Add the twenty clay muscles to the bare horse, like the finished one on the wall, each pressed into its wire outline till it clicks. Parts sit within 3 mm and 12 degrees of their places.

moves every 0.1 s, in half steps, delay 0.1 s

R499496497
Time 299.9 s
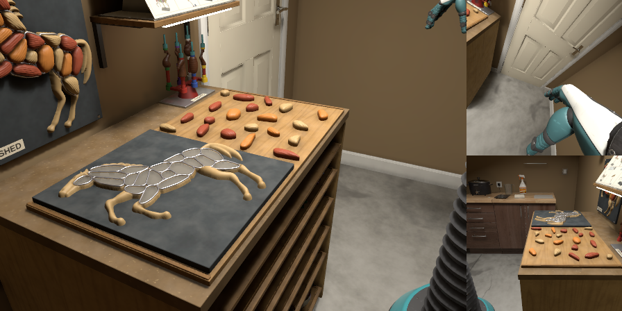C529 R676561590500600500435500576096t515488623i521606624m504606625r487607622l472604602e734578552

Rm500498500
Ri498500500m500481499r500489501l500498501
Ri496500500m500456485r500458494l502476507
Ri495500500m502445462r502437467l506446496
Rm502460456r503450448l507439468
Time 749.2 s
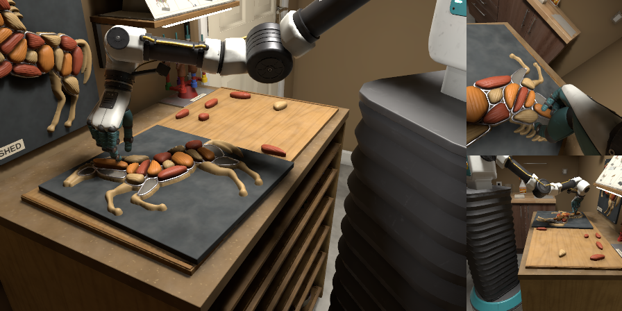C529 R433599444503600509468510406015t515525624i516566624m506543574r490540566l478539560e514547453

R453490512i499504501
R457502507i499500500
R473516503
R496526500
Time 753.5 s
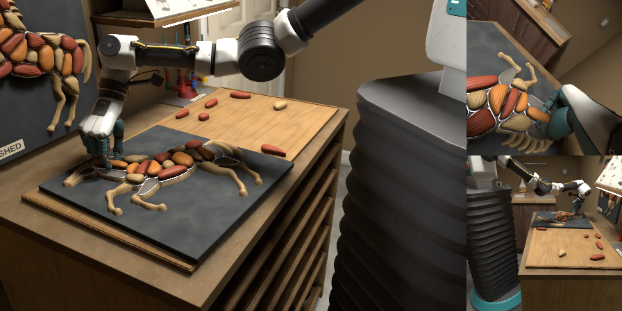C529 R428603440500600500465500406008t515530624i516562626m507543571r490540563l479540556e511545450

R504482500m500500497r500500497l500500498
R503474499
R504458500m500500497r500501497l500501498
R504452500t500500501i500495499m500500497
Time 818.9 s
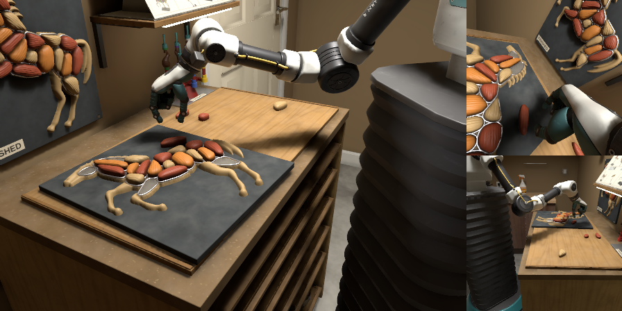C529 R456593477500600500400500504022t515521624i515573625m506543575r490540566l478539559e558563480

R503500493500534500500
R503502493502534501500
R503502493502534501500
R503504493501534498500
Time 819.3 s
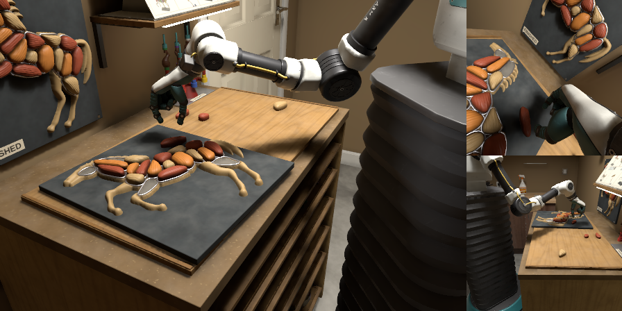C529 R456594476500600499403500525022t515521624i515573625m506543575r490540566l478539559e557566473

R503504493500534500500
R503504493500532500500
R503504493500532500500
R503504493501532498500
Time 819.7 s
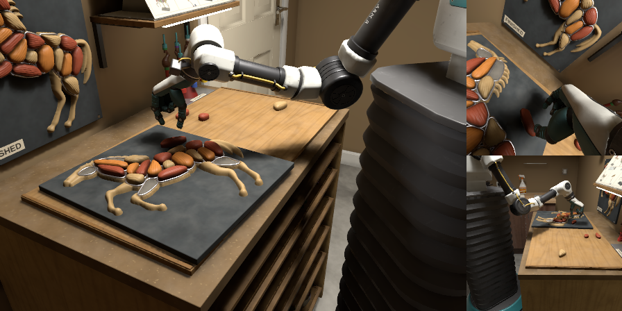C529 R456595475500600499411500546022t515521624i515573625m506543575r490540566l478539559e556568466

R503506493500532500500
R500504494502532501500
R502504494502530501500
R503502493500530500500
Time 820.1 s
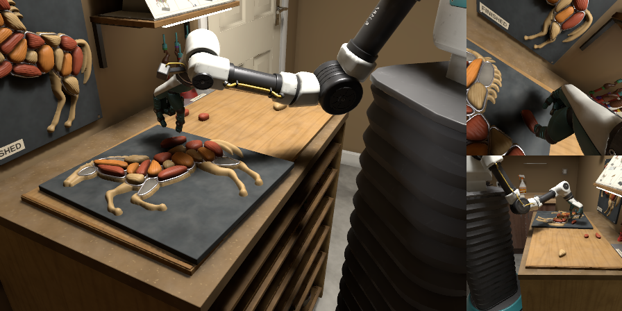C529 R456597474500600499423500563022t515521624i515573625m506543575r490540566l478539559e554569459

R503504493500530500500
R503504493500530500500
R502504494500530500500
R502502494500528500500
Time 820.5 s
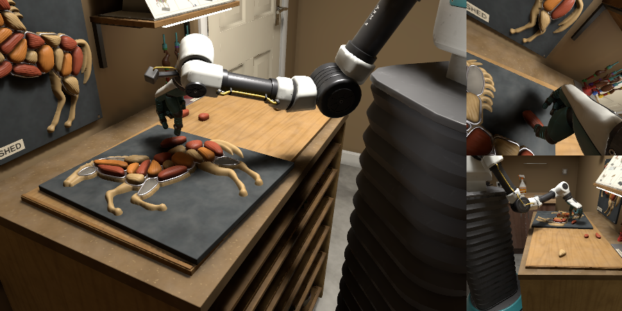C529 R456598473500600499437500577022t515521624i515573625m506543575r490540566l478539559e551568454

R504504495501528498500
R502502494500526500500
R502504494500520500500
R502504494500512500500
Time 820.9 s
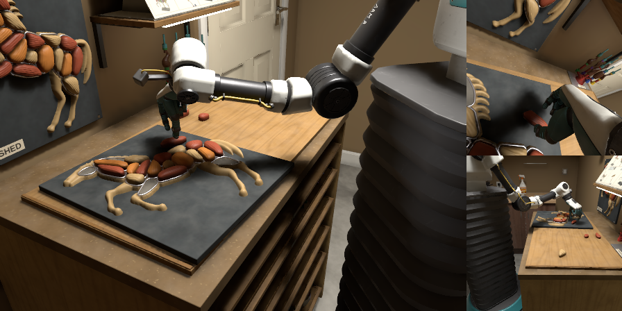C529 R457599473500600499452501588022t515521624i515573625m506543575r490540566l478539559e548567450

R503502497500506500500
hold
hold
hold
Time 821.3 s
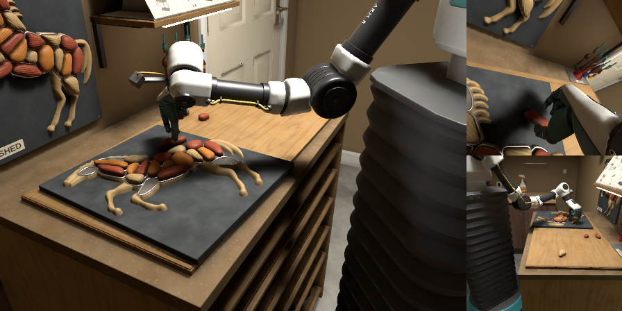C529 R457600472500600499457501590022t515521624i515573625m506543575r490540566l478539559e547566449

hold
hold
R502496501
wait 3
R504498500502494501500
R506500502502488501500
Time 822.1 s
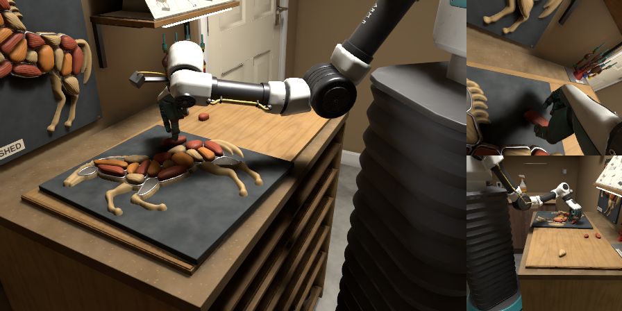C529 R457600472500600499457501590022t515521624i515573625m506543575r490540566l478539559e547566449

R506512502502488501500
R504522501500492500500
R503528499
R501522498500498500500
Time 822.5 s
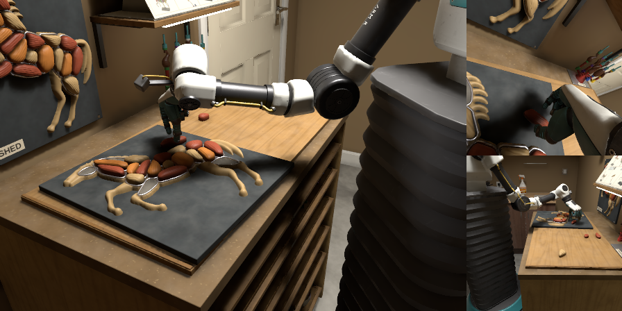C529 R457603473500600500452500588022t515521624i515573625m506543575r490540566l478539559e549568450

R501510496
hold
hold
R503500499
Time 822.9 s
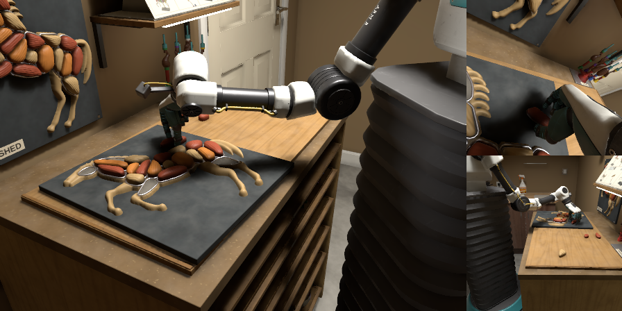C529 R457606473500600500451500587022t515522624i515573625m506543575r490540566l478539559e550568450

hold
Rt500510500i500489500
hold
Rt500504500i500498500
Rt501509498i501494498m500500498r500500499l501500499
Rt501514497i501491498m500500497r500500497l501500497
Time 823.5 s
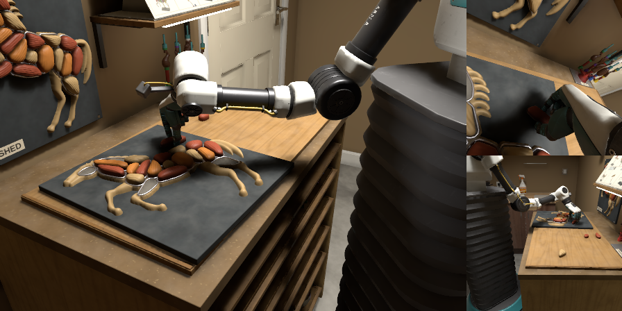C529 R457605473500600500451500587012t515527625i515565625m506543575r490540566l478539559e550568450

Rt501515496i501489497m500500497
Rt501513497m500500497r500500497l501500497
Rt501513497m500500497r500500497l501500498
R502496501m500500497l500500498
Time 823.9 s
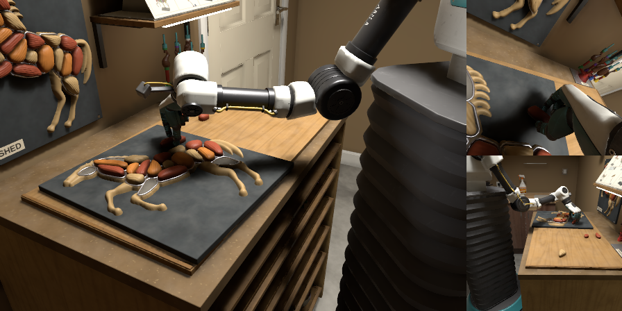C529 R457605473500600500451500587009t515529624i515563625m506543571r490540563l479539556e550568450

R503486499m500500497r500500497l500500498
R503474499m500500497l500500498
R501462498t501511497i502490497m500500497r500501497l500501498
R501464498
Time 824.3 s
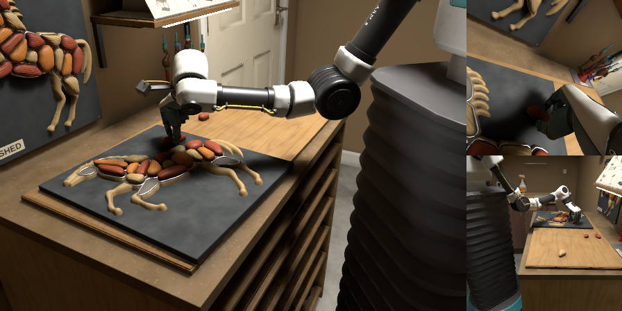C529 R457604473500600500451500587008t515530624i515564625m507544567r490540560l479539554e550568450

R503472499m500500497r500501498l500501498
R503482499
hold
Rm500501499r500501499l500501499
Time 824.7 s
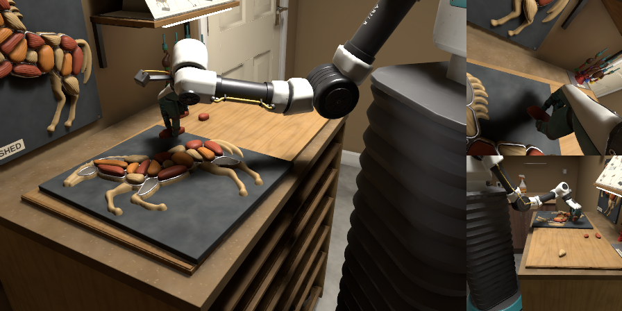C529 R457599473500600500451500587009t515530624i516564625m507544564r490541557l478541552e549567451

hold
hold
R501488496500492500500r499501499
R501480496500484500500
R501476496500474500500
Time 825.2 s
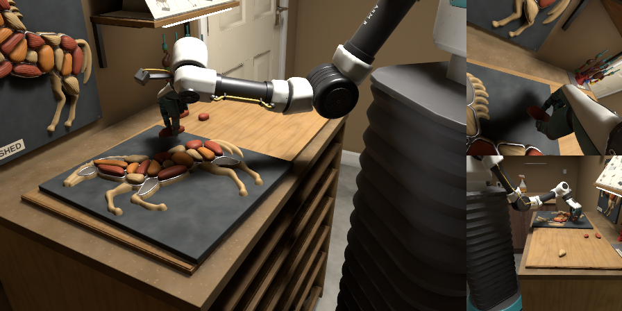C529 R457598473500600500448500586009t515530624i516564625m507545563r490542556l478542551e549567451

R501480496500466500500
R499482497500460500500
R499486497500454500500
R498488495499448502500
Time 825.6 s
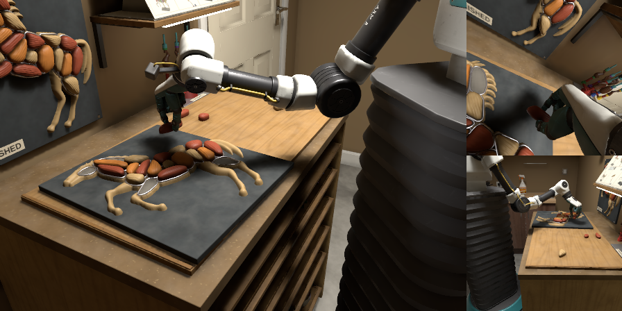C529 R457595472500600500431500572009t515530624i516564625m507545563r490543556l478542551e551568454

R498488495499444502500
R498490495500442500500
R498492495500438500500
R498494493500436500500
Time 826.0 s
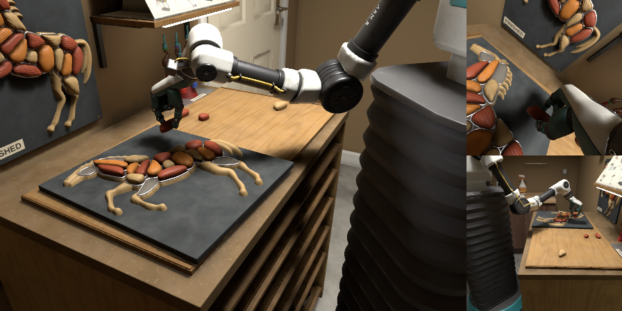C529 R456594472500600500409500542009t515530624i516564625m507545563r490543556l478542551e555568462

R498494495499432502500
R498498495499432502500
R498502495499432502500
R497506492500432500500
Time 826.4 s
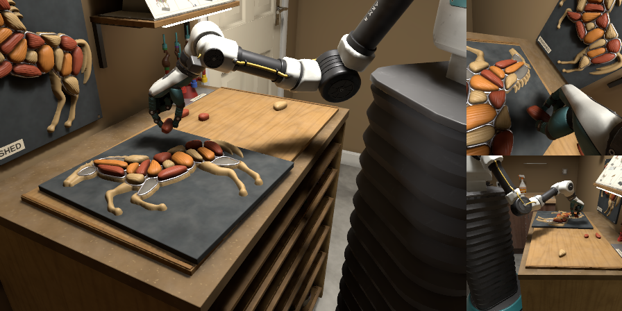C529 R455594471500600500400500499009t515530624i516564625m507545563r490543556l478542551e557566473

R498508495500432500500
R496510494500434500500
R496510494499434502500
R496510494500438500500
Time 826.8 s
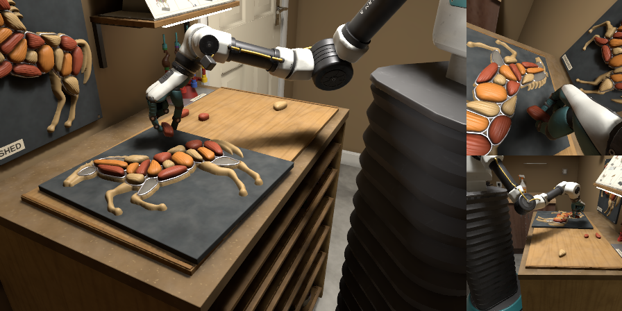C529 R454596470500600500410500457009t515530624i516564625m507545563r490543556l478542551e555561481

R498510495500440500500
R500508496500446500500
R500508496500450500500
R500506496500458500500
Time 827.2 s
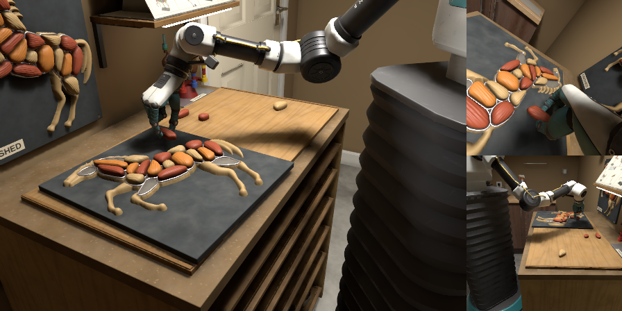C529 R454599470500600500432500426009t515530624i516564625m507545563r490543556l478542551e548557482

R500504496500468500500
R501502496500478500500
R501500498500486500500
R503500499
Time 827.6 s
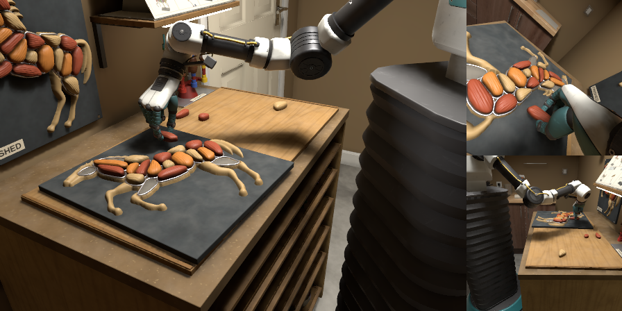C529 R453600469500600500449500414009t515530624i516564625m507545563r490543556l478542551e542554480

R503500499
hold
hold
hold
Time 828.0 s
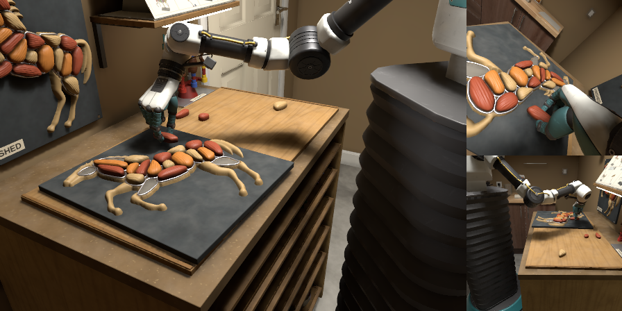C529 R453601469500600500450500413009t515530624i516564625m507545563r490543556l478542551e541554480

R501510498
R501524498
R501528498500498500500
R501520498
R501510498
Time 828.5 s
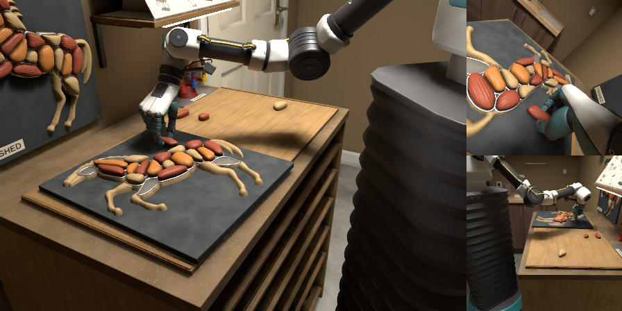C529 R453605469500600500450500413009t515530624i516564625m507545563r490543556l478542551e541554478

R503502499
hold
hold
hold
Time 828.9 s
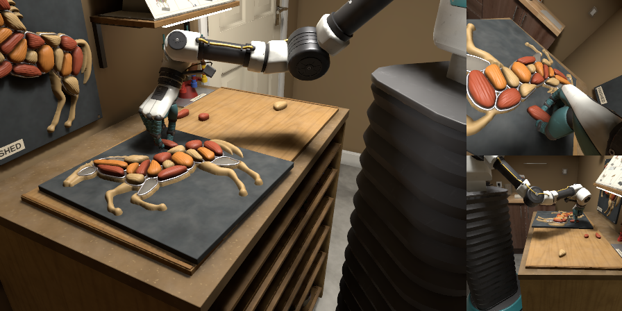C529 R453606469500600500451500413009t515530624i516564625m507545563r490543556l478542551e540554478

R503500499t501505499i501495499
R503498499t499500500i500499500
Rt500498500i500502500
Rt500496500i500504500
Rt500496500
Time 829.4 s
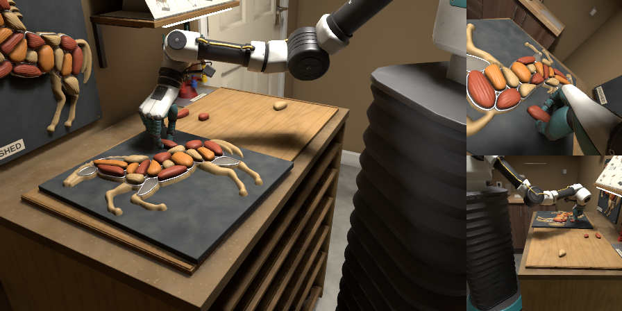C529 R453605469500600500451500413010t515530624i516565625m507545563r490543556l478542551e540554478

R504496500t500496500
R503490499t500496500i500502500
R503482499t500496500i500502500
R503470499t500497500i499500500m500499503r500499502l500499501
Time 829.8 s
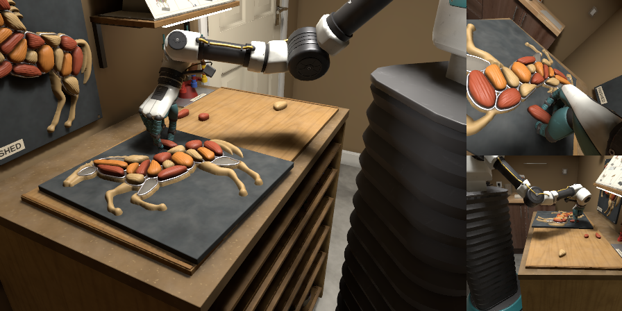C529 R453605469500600500451500413016t515526624i516569625m507545563r490543556l478542551e540554478

R503464499i499500500m500499506r500498506l501498505
R503466497m500500506r500499505l500499504
R503474497i500501500m500500506l501498504
Rm500500505r500500502l501499504
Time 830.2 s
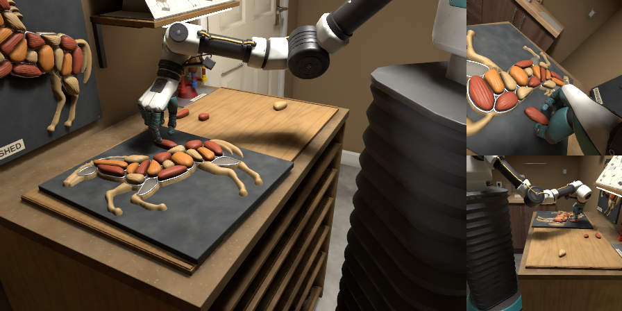C529 R453600469500600500451500413018t515523624i515569625m507544568r490541560l478540554e541553480

Rm500499504r500500502l501499504
R501496498m499500502r500500502
Rm499500502r500500502
Rr500500502
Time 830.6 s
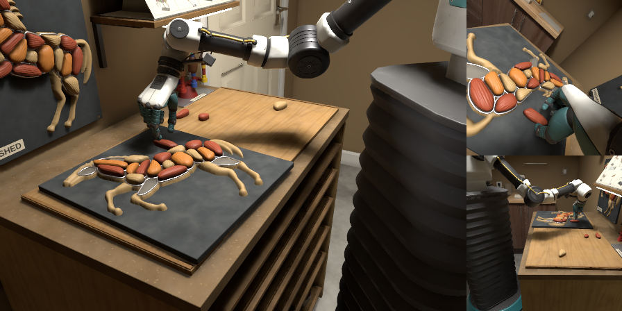C529 R453599469500600500451500413018t515523624i515570625m506543573r490541563l479539559e541553480

R503490499t500487500i500513500r500500502l500500501
R503476499t500475500i500525500
R503470499500506500500r500499501
R503476499500516500500i500512500
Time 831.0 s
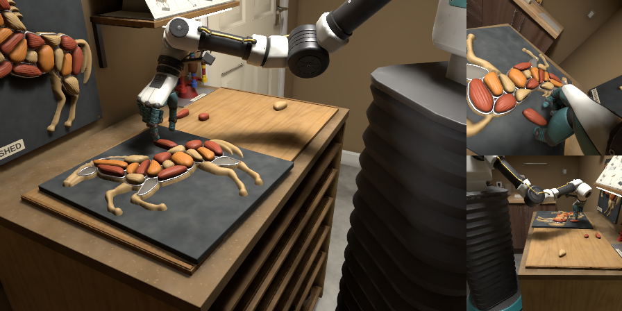C529 R453598469500600500451500413037t515512624i515583626m506543574r490541565l478539560e540553480

R503486497500528500500
R503492497500538500500
R503492499500546500500
R503494499500548500500
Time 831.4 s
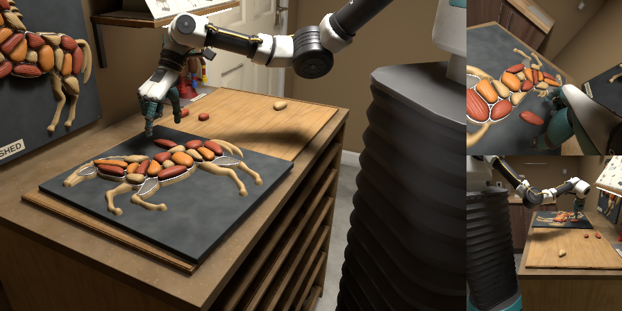C529 R453594469500600500438500422056t515498624i515595626m506543574r490540566l478539560e544555482

R503494499499550502500
R503498497500548500500
R503500497500548500500
R503502499502548501500
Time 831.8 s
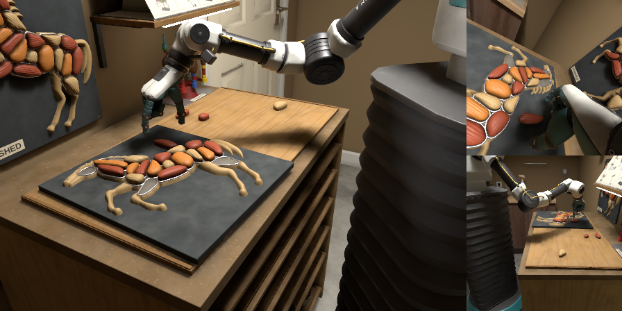C529 R453594469500600499416500445056t515498624i515595626m506543574r490540566l478539560e551559482

R503504499502546501500
R503506499500542500500
R501506496500540500500
R501504498500538500500
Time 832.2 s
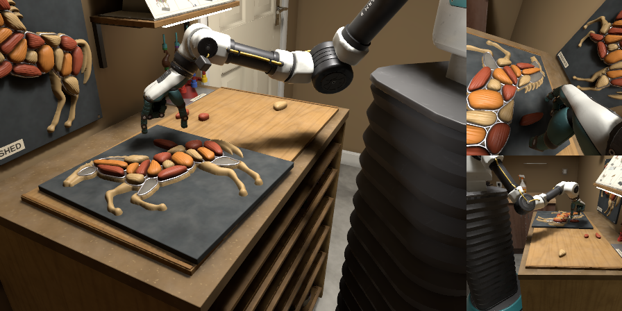C529 R453595469500600500404500473056t515498624i515595626m506543574r490540566l478539560e554563478

R501504496502536501500
R503504499502532501500
R503506499500530500500
R503504499500530500500
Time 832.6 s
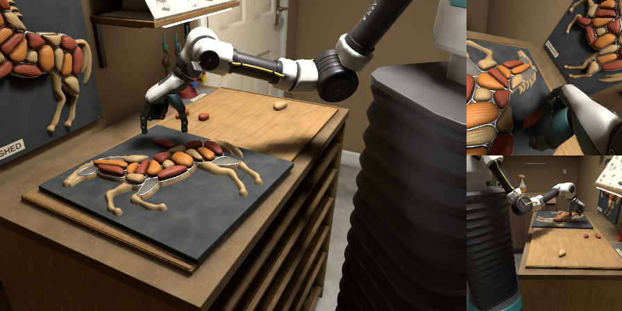C529 R453597469500600500400500496056t515498624i515595626m506543574r490540566l478539560e555566472

R503504499500528500500
R503504499500526500500
R503502499501524498500
R501502498500524500500
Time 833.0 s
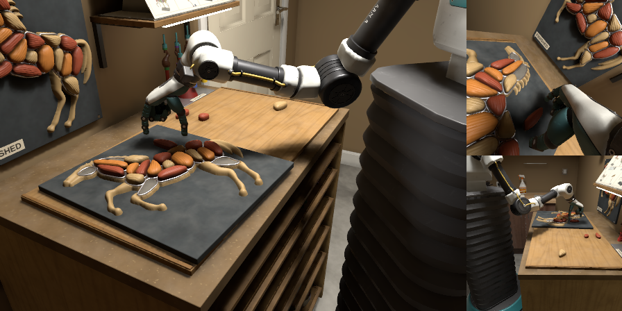C529 R453598469500600500401500515056t515498624i515595626m506543574r490540566l478539560e556568467

R501500498502522501500
R501502498502520501500
R501500498500520500500
R503500499500520500500
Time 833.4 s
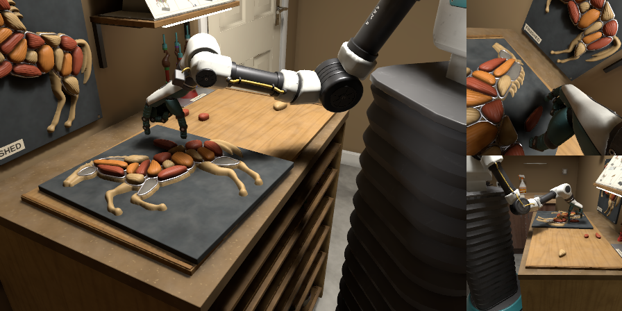C529 R453599469500600500404500529056t515498624i515595626m506543574r490540566l478539560e555568463

R503502499500518500500
R503506497500514500500
R501504498500508500500
hold
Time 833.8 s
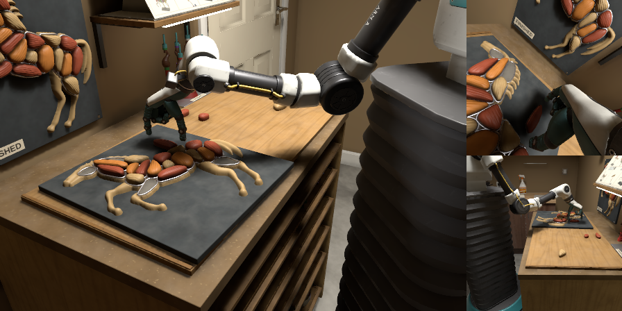C529 R453600469500600500409500541056t515498624i515595626m506543574r490540566l478539560e554569460

R501498498
hold
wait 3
R501506496
R501516496
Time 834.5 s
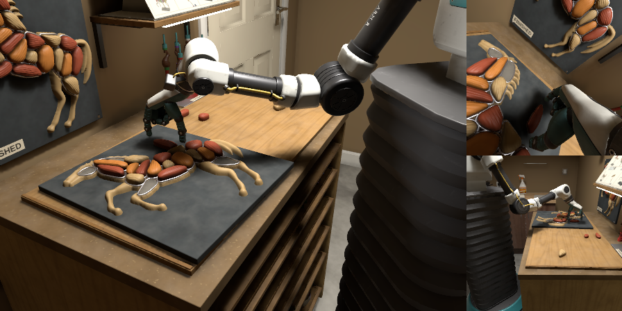C529 R453601469500600500409500542056t515498624i515595626m506543574r490540566l478539560e554569459

R501522496
R503518499
hold
R503502499
